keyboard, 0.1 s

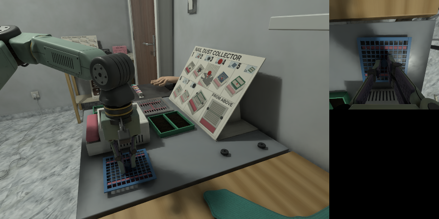R -110 329 372, 0 100 0, -95 0 -31, 16. Base. Camera 362, -1 43 90, 100 3 0

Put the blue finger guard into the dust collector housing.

> r17 x7
